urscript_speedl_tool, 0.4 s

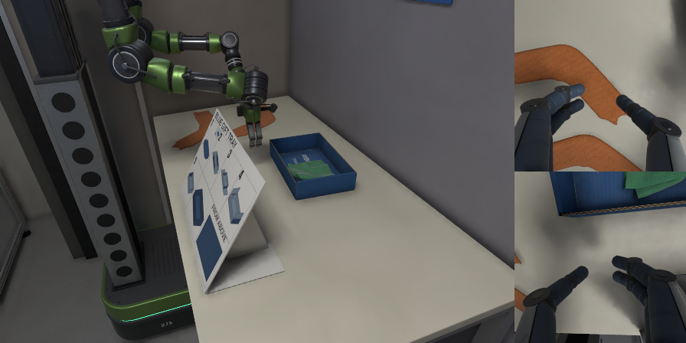R -34 518 1031, 0 99 13, 24 12 -96, 32, tips 0 -25 145, 12 24 146, -12 24 147. L -54 491 1332, 30 95 8, -3 9 -100, 42, tips 0 30 146, 12 -29 147, -12 -29 147. Base. Camera 625, -2 53 85, 100 4 0

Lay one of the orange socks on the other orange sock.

speedl(in_tool([0.000, -0.061, -0.004, -0.05, -0.02, -0.13]), a=5) # right
rq_move(175) # right
set_thumb([0.000, -0.004, 0.000]) # right
set_index([0.000, 0.004, 0.000]) # right
set_middle([0.000, 0.004, 0.000]) # right
speedl(in_tool([0.003, -0.055, 0.004, 0.02, 0.03, 0.58]), a=5) # left
rq_move(195) # left
set_thumb([0.000, -0.011, -0.002]) # left
set_index([0.000, 0.009, -0.003]) # left
set_middle([0.000, 0.008, -0.003]) # left
set_base([0.000, 0.000, 0.000])
